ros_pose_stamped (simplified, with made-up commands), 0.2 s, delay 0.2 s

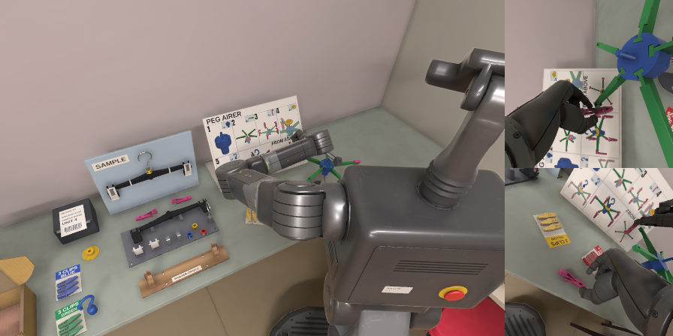R 318 122 850, 0 0 -100, 88 48 0, 17, tips 15 24 125, 15 69 125, 6 44 74, -10 40 66, -21 39 60. L 543 170 951, 22 53 -82, -95 32 -5, 8, tips 16 -31 124, 16 -63 126, 7 -44 66, -10 -42 58, -22 -41 53. Base. Camera -364 306 1709, 73 2 -68, 4 -100 1
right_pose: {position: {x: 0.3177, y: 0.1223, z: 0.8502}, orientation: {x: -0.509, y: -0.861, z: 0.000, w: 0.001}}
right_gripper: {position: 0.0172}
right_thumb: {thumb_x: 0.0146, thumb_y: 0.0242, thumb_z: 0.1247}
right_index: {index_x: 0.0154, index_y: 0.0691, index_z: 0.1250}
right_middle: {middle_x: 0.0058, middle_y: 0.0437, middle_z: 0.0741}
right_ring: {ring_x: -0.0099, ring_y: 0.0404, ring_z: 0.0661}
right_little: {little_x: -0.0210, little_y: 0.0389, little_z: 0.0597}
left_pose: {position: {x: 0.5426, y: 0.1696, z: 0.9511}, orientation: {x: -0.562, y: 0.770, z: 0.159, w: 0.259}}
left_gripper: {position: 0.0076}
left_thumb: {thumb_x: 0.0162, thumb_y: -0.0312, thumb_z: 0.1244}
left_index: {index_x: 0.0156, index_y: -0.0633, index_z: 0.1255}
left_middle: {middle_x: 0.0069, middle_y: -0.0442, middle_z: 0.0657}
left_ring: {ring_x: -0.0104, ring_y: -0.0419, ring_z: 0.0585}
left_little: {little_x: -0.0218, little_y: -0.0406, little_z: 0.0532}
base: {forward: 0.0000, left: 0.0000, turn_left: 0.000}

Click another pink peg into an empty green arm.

right_pose: {position: {x: 0.3176, y: 0.1220, z: 0.8503}, orientation: {x: -0.509, y: -0.861, z: 0.000, w: 0.000}}
right_gripper: {position: 0.0168}
right_thumb: {thumb_x: 0.0147, thumb_y: 0.0242, thumb_z: 0.1247}
right_index: {index_x: 0.0152, index_y: 0.0694, index_z: 0.1249}
right_middle: {middle_x: 0.0057, middle_y: 0.0439, middle_z: 0.0744}
right_ring: {ring_x: -0.0099, ring_y: 0.0404, ring_z: 0.0662}
right_little: {little_x: -0.0209, little_y: 0.0389, little_z: 0.0591}
left_pose: {position: {x: 0.5429, y: 0.1544, z: 0.9484}, orientation: {x: -0.502, y: 0.779, z: 0.198, w: 0.319}}
left_gripper: {position: 0.0000}
left_thumb: {thumb_x: 0.0166, thumb_y: -0.0367, thumb_z: 0.1231}
left_index: {index_x: 0.0163, index_y: -0.0577, index_z: 0.1242}
left_middle: {middle_x: 0.0068, middle_y: -0.0443, middle_z: 0.0659}
left_ring: {ring_x: -0.0105, ring_y: -0.0421, ring_z: 0.0584}
left_little: {little_x: -0.0215, little_y: -0.0406, little_z: 0.0533}
base: {forward: 0.0000, left: -0.0001, turn_left: 0.000}
